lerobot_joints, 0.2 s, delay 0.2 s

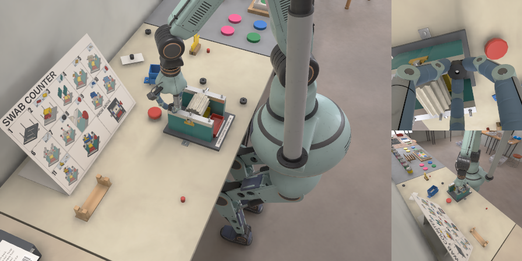R joints -30 6 128 -9 38 80, 287 174 120, 0 0 -100, 72 -69 0, 19, tips 0 -17 147, 16 7 146, -15 10 146. Torso joints 208. Base. Camera -91 933 1013, 23 -60 -77, -92 -38 2
{"j1.pos": -30.1, "j2.pos": 5.6, "j3.pos": 128.5, "j4.pos": -8.7, "j5.pos": 37.5, "j6.pos": 80.5, "grip.pos": 14, "thumb_x.pos": 0.0, "thumb_y.pos": -17.4, "thumb_z.pos": 146.7, "index_x.pos": 16.5, "index_y.pos": 7.4, "index_z.pos": 146.4, "middle_x.pos": -14.6, "middle_y.pos": 9.8, "middle_z.pos": 145.9, "t1.pos": 207.6, "forward.pos": 0.0, "left.pos": 0.0, "turn_left.pos": 0.0}

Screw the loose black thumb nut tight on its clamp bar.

{"j1.pos": -30.0, "j2.pos": 5.6, "j3.pos": 128.2, "j4.pos": -8.6, "j5.pos": 38.1, "j6.pos": 109.1, "grip.pos": 3, "thumb_x.pos": 0.0, "thumb_y.pos": 8.6, "thumb_z.pos": 131.7, "index_x.pos": -16.0, "index_y.pos": -7.2, "index_z.pos": 123.4, "middle_x.pos": 11.1, "middle_y.pos": -9.5, "middle_z.pos": 125.7, "t1.pos": 207.7, "forward.pos": 0.0, "left.pos": 0.1, "turn_left.pos": 0.0}
